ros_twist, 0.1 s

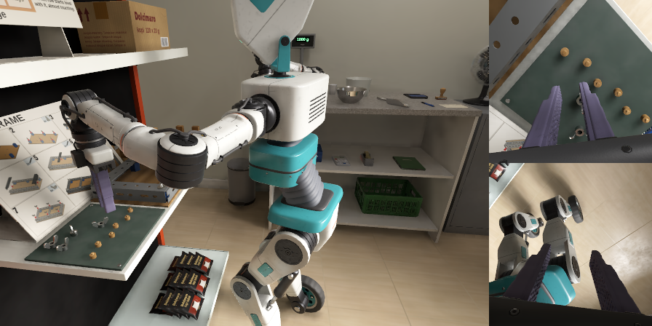R 231 -294 107, -26 14 -96, -49 -87 0, 56. L 307 536 47, 0 -1 -100, -96 28 0, 26. Base. Camera -322 892 435, 47 -79 -40, -86 -51 -1

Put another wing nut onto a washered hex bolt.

right_twist: {linear: {x: 0.000, y: 0.000, z: 0.000}, angular: {x: 0.00, y: 0.00, z: 0.00}}
right_gripper: {position: 0.056}
left_twist: {linear: {x: -0.017, y: 0.085, z: -0.032}, angular: {x: 0.06, y: -0.04, z: 0.17}}
left_gripper: {position: 0.026}
cmd_vel: {linear: {x: 0.000, y: 0.000}, angular: {z: 0.00}}
